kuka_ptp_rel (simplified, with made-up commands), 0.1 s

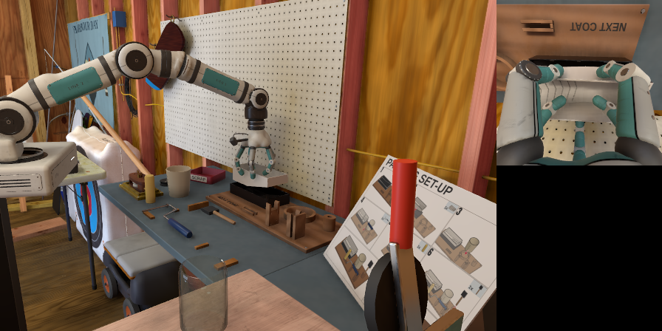R joints -12 58 54 -3 67 -49, 762 135 111, 2 -5 -100, 46 88 -3, 80, tips 0 -51 146, 50 -12 146, 19 26 143, -34 49 146, -30 -9 143. Torso joints 689. Base. Camera 462 -1102 480, 20 94 -26, 98 -21 2

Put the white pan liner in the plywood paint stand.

PTP_REL {A1 0.15, A2 0.01, A3 0.42, A4 0.00, A5 -0.46, A6 -0.63}
GRIP(65.0)
